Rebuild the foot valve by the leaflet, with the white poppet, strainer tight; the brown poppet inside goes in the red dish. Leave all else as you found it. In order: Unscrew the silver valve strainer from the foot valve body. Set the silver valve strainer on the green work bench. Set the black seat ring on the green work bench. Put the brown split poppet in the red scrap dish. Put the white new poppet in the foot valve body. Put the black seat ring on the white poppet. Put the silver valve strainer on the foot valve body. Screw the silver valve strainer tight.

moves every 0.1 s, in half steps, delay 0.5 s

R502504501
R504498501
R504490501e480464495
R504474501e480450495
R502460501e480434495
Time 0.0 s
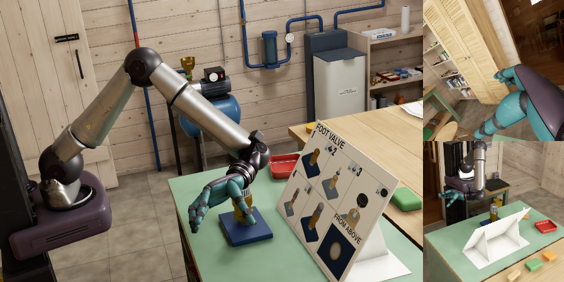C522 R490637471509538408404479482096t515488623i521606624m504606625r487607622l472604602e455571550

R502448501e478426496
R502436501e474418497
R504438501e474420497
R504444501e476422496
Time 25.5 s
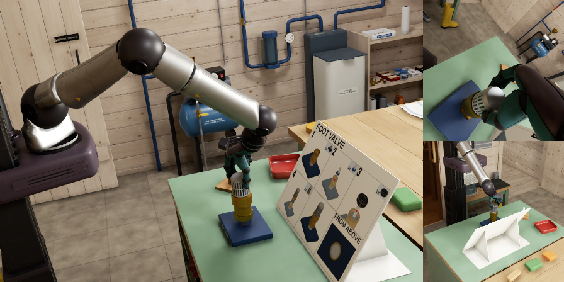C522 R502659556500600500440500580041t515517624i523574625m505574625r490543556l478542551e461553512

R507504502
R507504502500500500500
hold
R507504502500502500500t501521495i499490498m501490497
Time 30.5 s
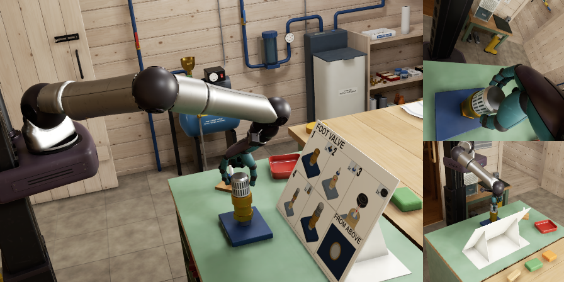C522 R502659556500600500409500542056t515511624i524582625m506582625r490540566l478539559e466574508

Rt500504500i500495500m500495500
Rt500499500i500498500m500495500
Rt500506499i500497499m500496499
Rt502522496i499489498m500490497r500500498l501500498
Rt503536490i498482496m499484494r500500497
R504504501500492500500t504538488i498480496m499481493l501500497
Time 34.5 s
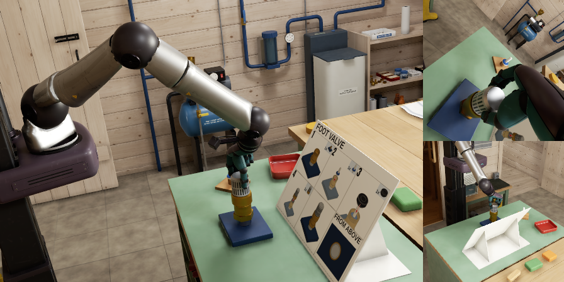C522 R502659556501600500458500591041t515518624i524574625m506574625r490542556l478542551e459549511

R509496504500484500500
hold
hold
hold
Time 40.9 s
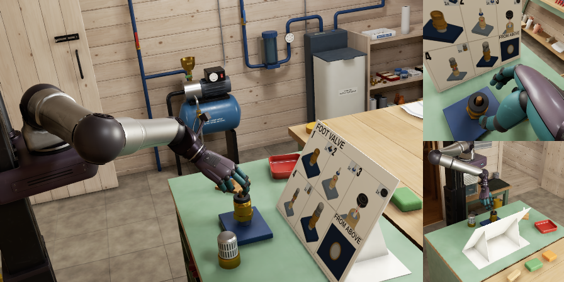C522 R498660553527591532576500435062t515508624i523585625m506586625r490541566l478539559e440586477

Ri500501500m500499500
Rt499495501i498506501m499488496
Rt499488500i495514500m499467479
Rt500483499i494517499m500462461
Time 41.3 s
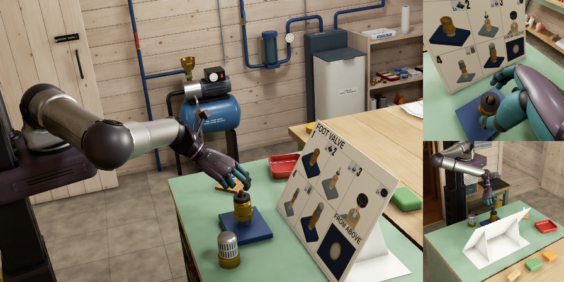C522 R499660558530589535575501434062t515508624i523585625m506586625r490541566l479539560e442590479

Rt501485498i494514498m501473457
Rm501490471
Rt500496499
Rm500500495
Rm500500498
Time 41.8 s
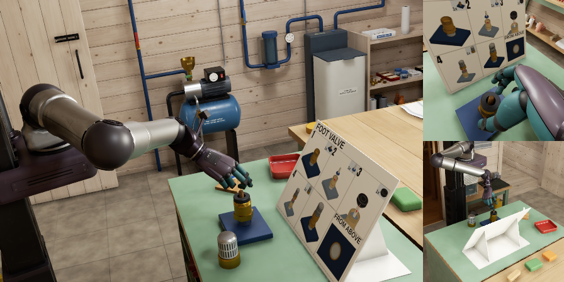C522 R499660558530589535575501434063t514500625i520595626m505561613r490541566l479539560e442590479

hold
hold
hold
hold
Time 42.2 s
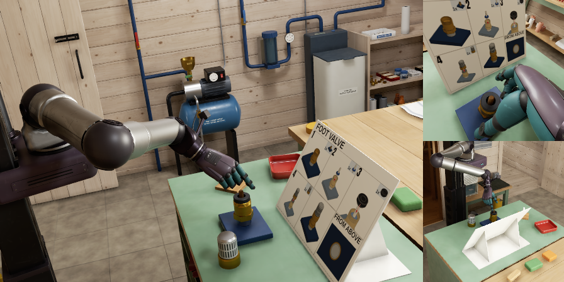C522 R499660558530589535575501434071t515488623i516604624m506544576r490541566l479539560e442590479

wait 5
R513518494t500514501i500491501
R520532489499500498500t500517501i500488501
R521548486t500515501i500487501
R514556490i500488500
R509552495t500506500i500495500e475522484
R506542500i500496500e475522486
R504526501t500505500i500497500
R502514501t500513499i500488499m500500497r500500498l500501498
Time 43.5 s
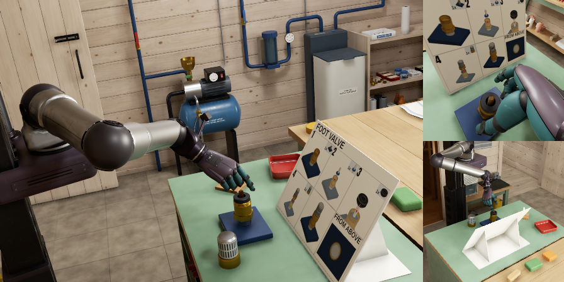C522 R500662557530589535575500434056t515499624i516596626m506544574r490541566l479539560e442591479

Rt500504500i500496500m500499500r500499500l500500499
Rt500497500i500502500l500500501
Rr500500501l500500501
hold
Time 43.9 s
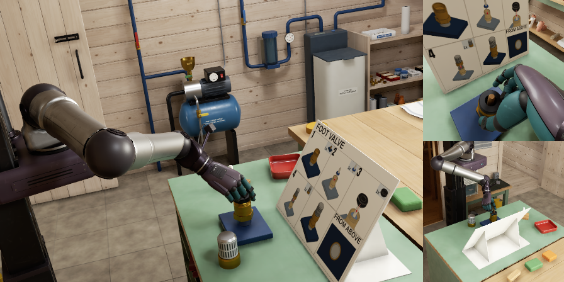C522 R502670556530589535575500434042t515508624i516586626m506544574r490541566l479539560e442596479

Rt500505500i500495500m500501500
Ri500495500
hold
Rt500504500i500495500
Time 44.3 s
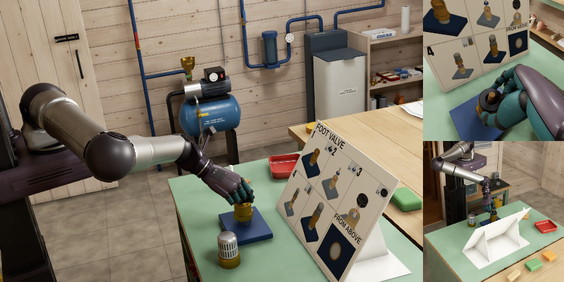C522 R502672556530589535575500434033t515514624i516581625m506543574r490540566l479539559e442597479

Rt500503500
Rt500503500i500495500
Rt500500499i500499500
Rt500505499i500495499m500500499r500500499l500500499
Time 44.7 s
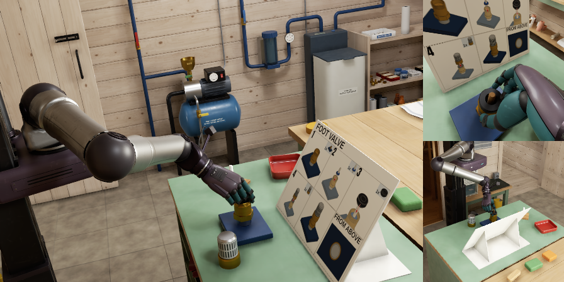C522 R502672556530589535575500434033t515514624i516580625m506544574r490540566l479539560e442597479

Rt501509499i501491499m500500497r500500497l500500497
Rt501511499i501489498l501500497
Rm500500497r500500497
Rt501512499i501488498m500500497r500500497l501501498
R502494501m500500497l501500498
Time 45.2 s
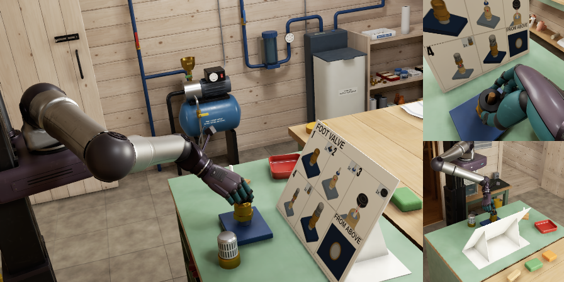C522 R502672556530589535575500434029t515516624i515576626m506544574r490540566l479539560e442597479

R502478501m500500497r500500497l500500498
R502458501m500500497r500500497l500500498
R502442501e473448478
R499436511m500500497r500501497l500501498
R489438528
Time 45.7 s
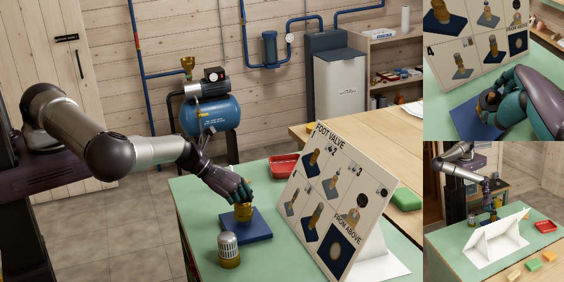C522 R502672556530589535575500434027t515517624i516575625m506544570r490540562l479539556e442597479

R472454559500498500500m500500497l500501498e510478508
R453476593498496501500m500501498r499501499e540506533
R438510618499494502500e563534558
R433542628500492500500e571562580
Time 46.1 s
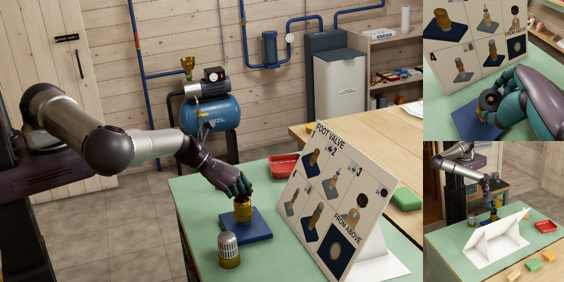C522 R502665556530589535575500434027t515518625i516575625m506544567r491540559l479540554e441592478

R437578618500492500500r500502499l500501500e566578590
R445610602500494500500e551592588
R459630577500494500500e530590573
R473640553500494500500e510584553
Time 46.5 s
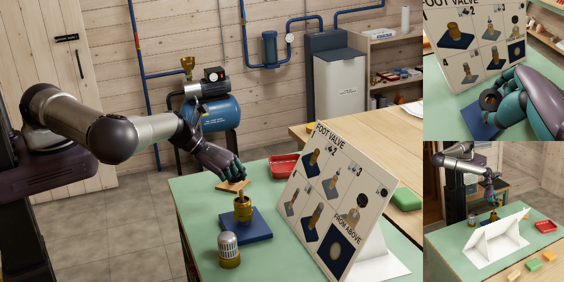C522 R497656564530589535576500435027t515518625i516575625m506544563r490541557l479541551e446589482

R484630531e499568533
R492610515e500542523
R498580507501498502500e505514517
R501554504e510494516
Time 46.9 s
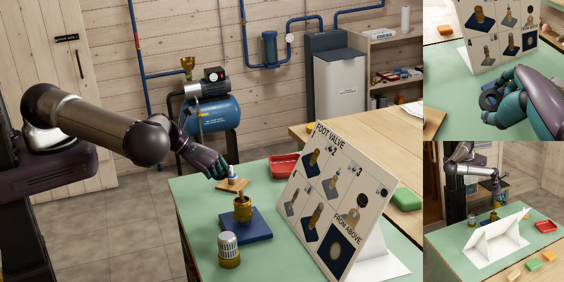C522 R486667584528589536579500438027t515518625i516575625m506545563r490543556l478542551e459601498

R502534501e508488508
Re502492499
R502510499
hold
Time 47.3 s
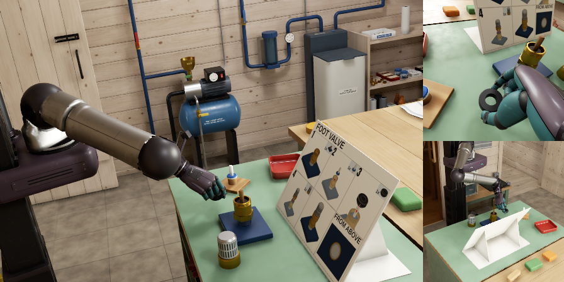C522 R482688591528589537580500440027t515518625i516575625m506545563r490543556l478542551e461614508

hold
hold
R502504501t500506499i500494499
R502502501t499500500i500500501
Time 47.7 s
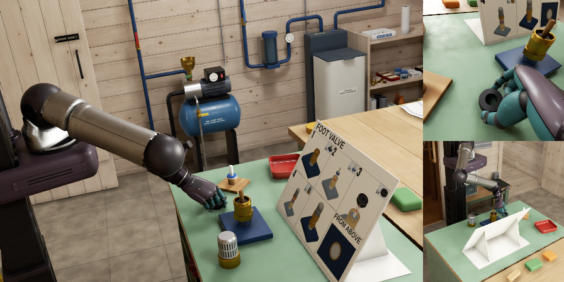C522 R482695591527589537580500440027t515518625i516575625m506545563r490543556l478542551e463614511

R502500501t500498500i500502500
R502498501t500496500i500504500
R502490501t500493500i500507500m500499503r500499502l500499501
R504480501i500506500m500499507r500496503l501498505
R506468498t500497500m500498507r500499505l500499503
R508458492m500500507r500499503l501499505
R517444477499502498500m500500505r500501505l500499504e490456455
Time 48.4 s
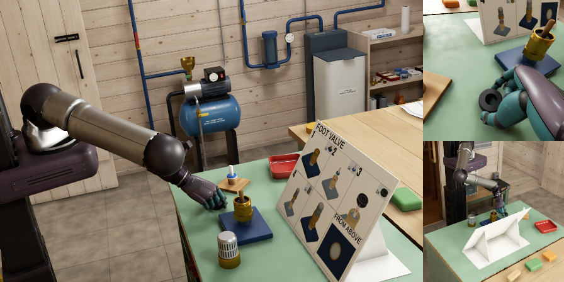C522 R482695591527589537580500440030t515516625i515577626m506545563r490543556l478542551e463614511

R524430458499504498500e481440437
R533416439500506500500r500501503l500499502e468422420
R542406425500508500500m500500501r500500502e457404408
R548402415502508499500l501500501e441394402
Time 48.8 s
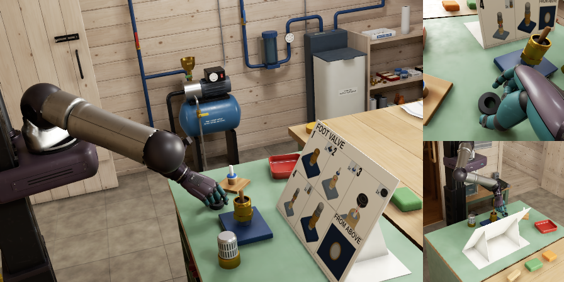C522 R482691591527589537580500440038t515510625i515583626m506543570r490541560l478540555e464612510

R548404410502510499500
R548418410500508500500r500499501e419404408
R546434415500506500500
R539460429500504500500
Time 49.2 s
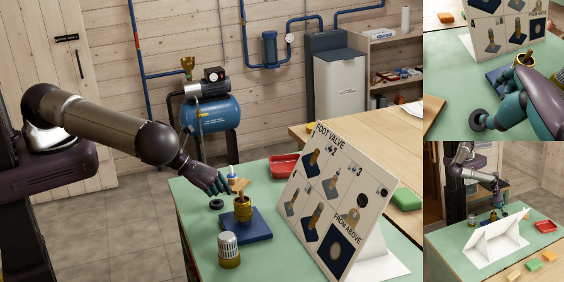C522 R486678583528589536579500438038t515510625i515583626m506543574r490541564l478539559e462603503

R531480446500504500500
R521496470
hold
hold
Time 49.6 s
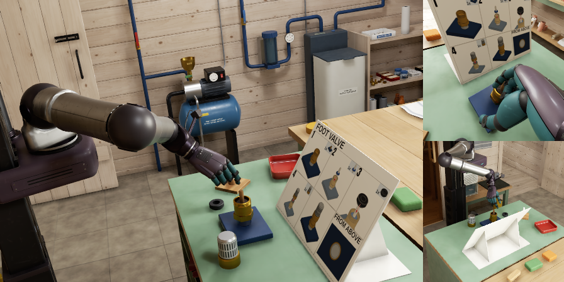C522 R494661567531588535575500434038t515510625i515583626m506543574r490541565l479539559e453586489

hold
R511518493499500498500t500505500i500494500
R517532485t500511500i500488500
R519550485t500511500i500488500e472522474
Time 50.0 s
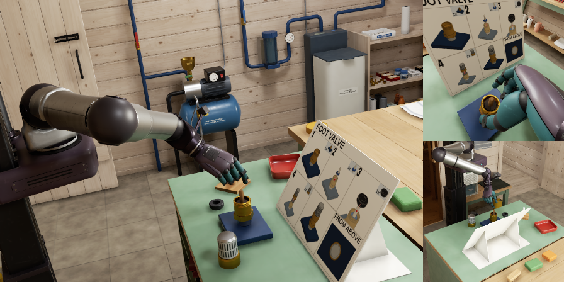C522 R498657559531588535574500433038t515510625i515583626m506543574r490540566l479539559e446579482

R516556490t500510500i500495500e475530476
R511552495t500503500i500495500
R506542498t500503500
Rt500501499i500496499
R502514501t500507498i500492498m500500498r500500499l500500499
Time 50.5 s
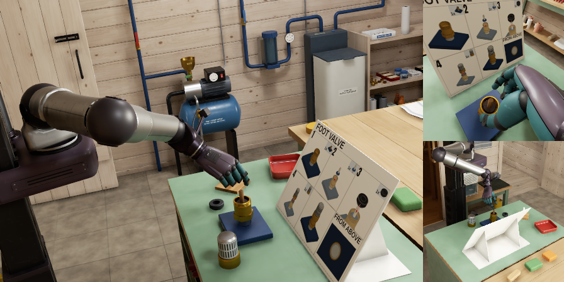C522 R500659557532588535574500433031t515514625i515578626m506543574r490540566l479539559e445579482

Rt499502500i499500500m500501500r500500501l500500501
Rm500500501l500500501
Rm500500501r500500501
Rt500499500
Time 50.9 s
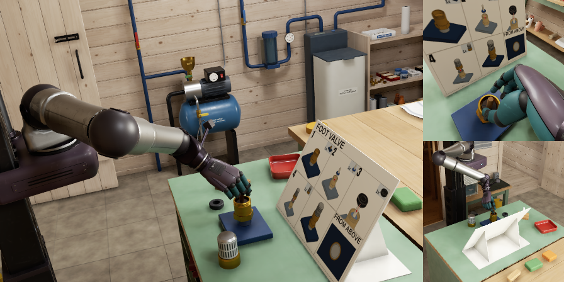C522 R501667556532588535574500433019t515523625i516570626m506543574r490540566l479539559e446586481

Rt500505500i500494500l500500499
Rt500506500
Ri500494500
Rt500504500i501494500
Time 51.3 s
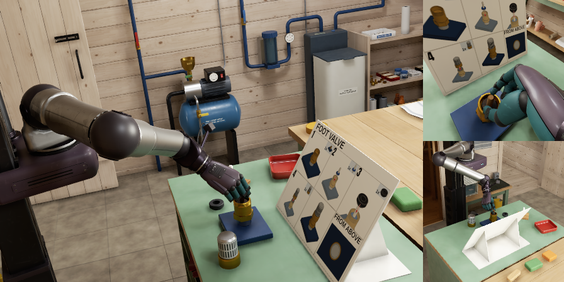C522 R501669556532588535574500433015t515526624i515568625m506544574r490540566l479539560e446586481

Rt500504500i501494500
Rt500504500i501494500
Rt500505500i501494500
Rt500503499i500496499r500500499
Rt501507498i501492497m500500498r500500498l500500499
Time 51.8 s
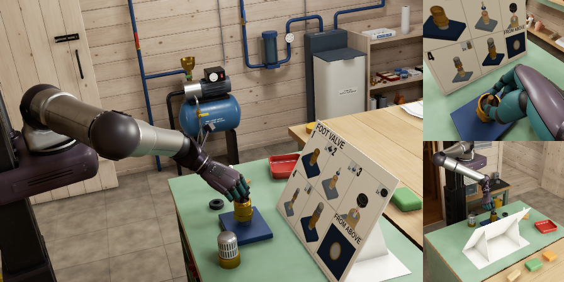C522 R501669556532588535574500433008t515531624i515563626m506543574r490540566l479539559e446586481

Rt501511496i502488495m500500497r500500497l501500497
Rt501512496m500500497r500500497
Rt501513496i502488496m500500497r500500497l501501497
R502496501m500500497r500500497l501500498
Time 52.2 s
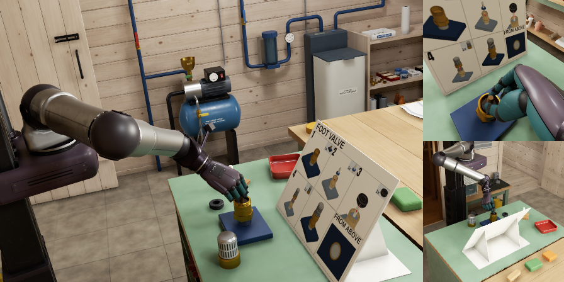C522 R501669555532588535574500433003t515533625i516558626m506543574r490540566l479539559e446586481

R502480501m500500497r500500497l500500498
R502462501m500500497r500500497l500500498
R503448503e466452474
R507444512498496501500m500500497r500501497l500501498
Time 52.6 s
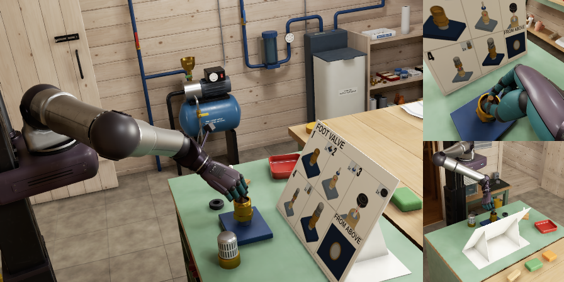C522 R501669556532588535574500433001t515534624i516557626m506544572r490540564l479539557e446586481

R516450529496492499500
R530460556489484499500
R545472589484476496500m500501497r499501499l500501499
R558480617480468495500e563472572
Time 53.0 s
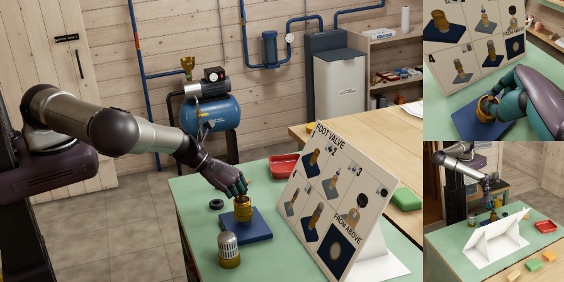C522 R501666555532588535574500433001t515534624i516557626m506544568r491540560l479539554e445584481

R565490636477462492500e571480589
R568498645474458488500t502513496r500501499l500501499e570486597
R569506647472454487500e563488605
R569516647473452484500e554496601
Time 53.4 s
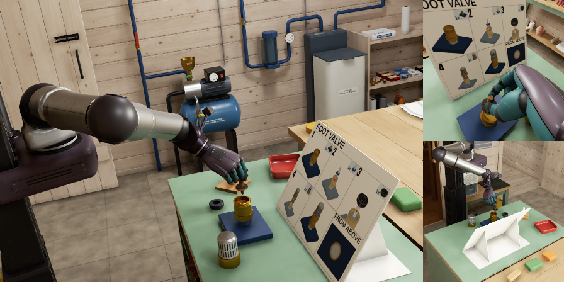C522 R503657559531589534577498436001t515534624i516557626m506544565r491541558l479540552e447577484

R568520645474450480500e545502600
R568528645475450478500e539508599
R567536643477452477500e533516599
R565546642479452477500e525528595
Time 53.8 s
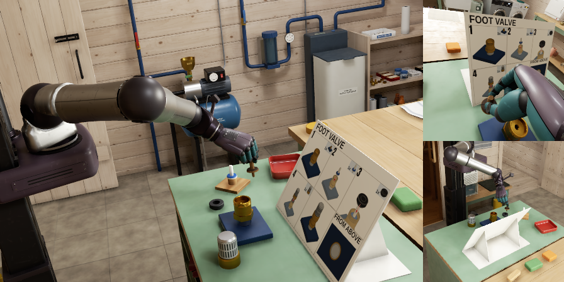C522 R513654580528592528588487454002t515534624i516557626m506545563r490542557l478542552e462575501

R564556638483454476500e519538586
R559566629485456475500e514550581
R556570615489462476500
R546572595493470481500
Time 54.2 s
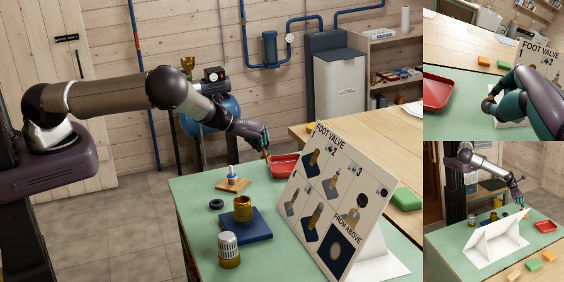C522 R524656605531593522595472484002t515534624i516557626m506545563r490542556l478542551e472577521

R535562569496478486500
R524544543498486492500
R514526521
R508514506499498498500
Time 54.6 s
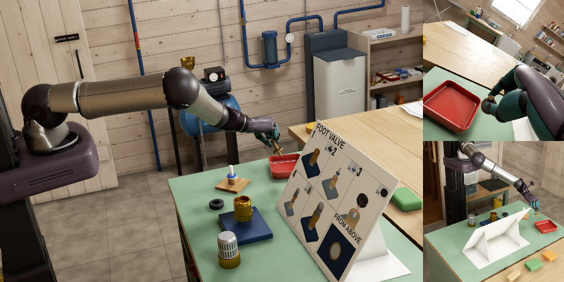C522 R535664628537590521590459513002t515534624i516557626m506545563r490542556l478542551e476585540

hold
hold
hold
R517520502
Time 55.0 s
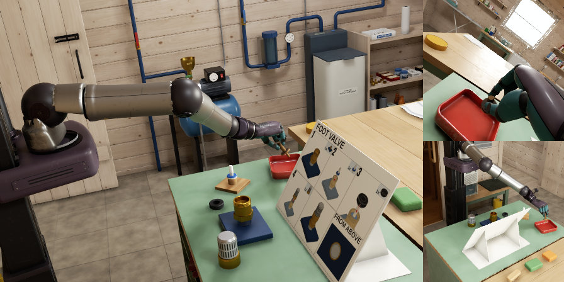C522 R541674642542588523583452528002t515534624i516557626m506545563r490542556l478542551e476595553

R529534500
R529550500e497526490
R523556500
R513554501
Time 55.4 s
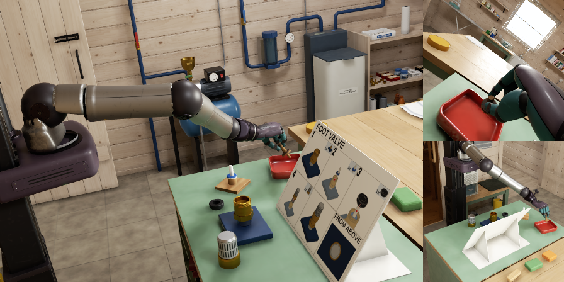C522 R542675643543587523582452529002t515534624i516557626m506545563r490542556l478542551e476596554

R509544502
R507528502
hold
hold
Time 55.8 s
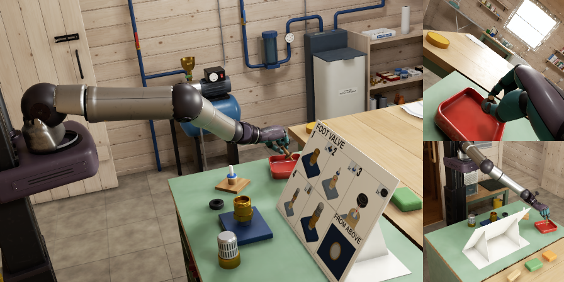C522 R545679642543587523583452529002t515534624i516557626m506545563r490542556l478542551e475599555

hold
Rt502509498i501491497r500501500
R505504503t501503499i501497499
R505502503t500499500i500501500r500499500
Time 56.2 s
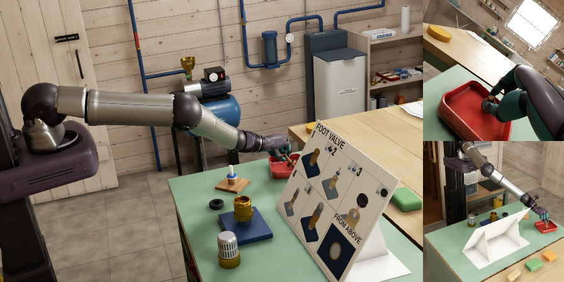C522 R546686642543587523583452529002t515534624i516557626m506545563r490542556l478542551e474605557

R505498503t500497500i500503500r500499500
R504488501t500495500i499505500
R504478501t500486499i499516499m500499505r500499504l500498503
R497468497501502502500t500490500i499513500m500499504l500499503
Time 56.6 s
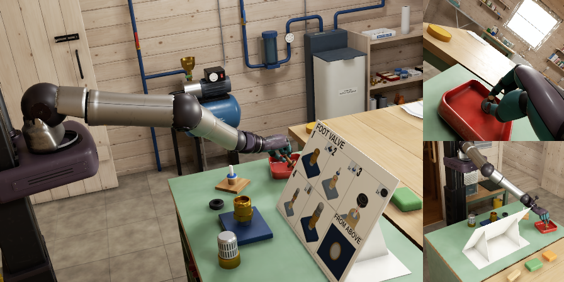C522 R546686642543587523582452529002t515534625i516557626m506545563r490543556l478542551e474606557

R482464494502506508500m500499508r500499507l501498506
R452462484507512517500t500499500i500502500m500500506l500499503e512438437
R420462474511520526500m500500506r500500504l500500503
R392464461518528537500m500500502l500500502
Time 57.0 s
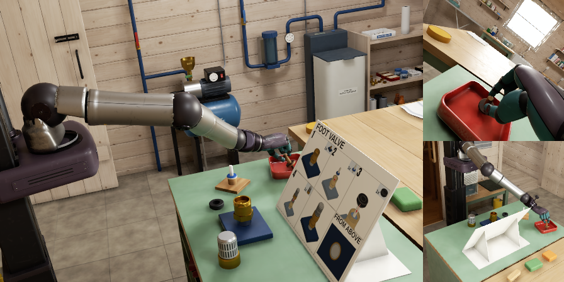C522 R546684642543587524582452529008t515530625i516561626m506545563r490542556l478542551e474605557

R372466454524534543500m500500502r500500502e500446407
R360472449529536548500e494462400
R357478447531538547500l500500501e488482395
R362486448532536543500e484502401
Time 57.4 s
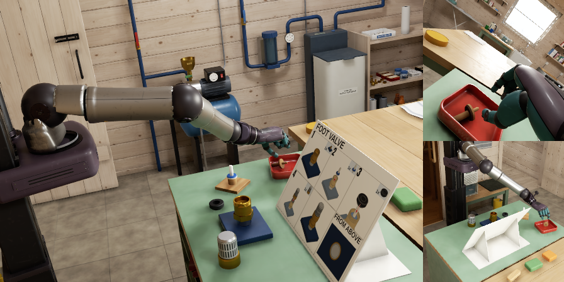C522 R540677641539589524586456524022t515521624i515573626m506544571r490540563l478540556e475598553

R371494452530532535500e481516412
R396502462524524527500l501499501e481522429
R425506475517516518500
R459508486
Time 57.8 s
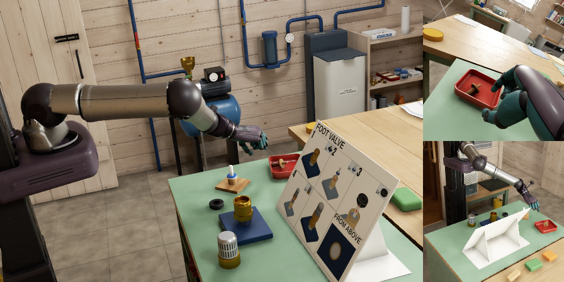C522 R517671633522592531597476501022t515521624i515573626m507543574r490540566l478540558e476591540

R482506496
R496506499501502502500
R501506502
hold
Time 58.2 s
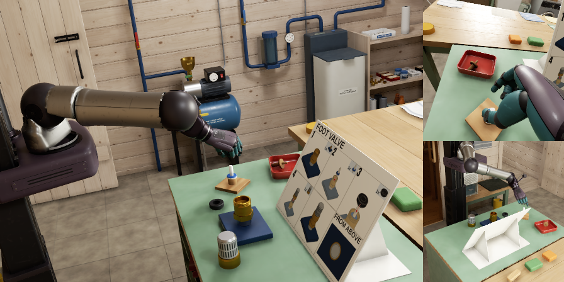C522 R496670625511589544598496482022t515521624i515573626m507544574r490540566l479539559e473594527

hold
R516518498t500502500i500498500
R526534495t500506499i500493499m500500499r500500499l500500499
R529550494t500501500i500498500m500500501r499500500l500501500
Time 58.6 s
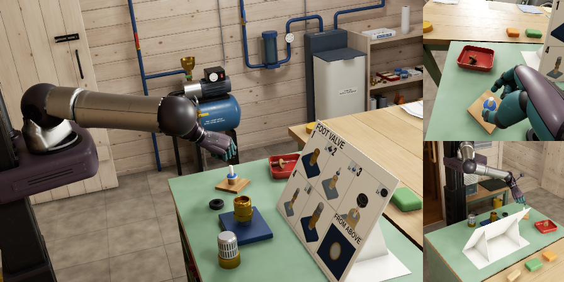C522 R492670624510588546598500479022t515521624i515573626m507544574r490540566l479539560e473596524

R524556498t500505499i500495499m500500499r500500499l500500499
R515552500t500499500i500499500m500500501r500500501l500500501e493526489
R506542500t500504499i500495499m500500499r500500499l500500499
R504528501t500499500i500500501m500500501r500500501l500500501
Rt500504500i500496500m500500499r500500499l500500499
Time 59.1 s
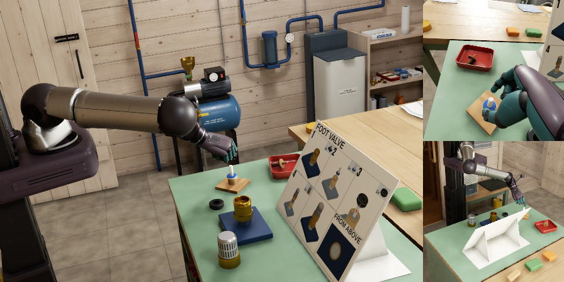C522 R493672624510588546598500479019t515523624i515571625m507544574r490540566l479539559e472597524

Rt500499501i500500501m500500501r500500501l500500501
Ri500502500
hold
hold
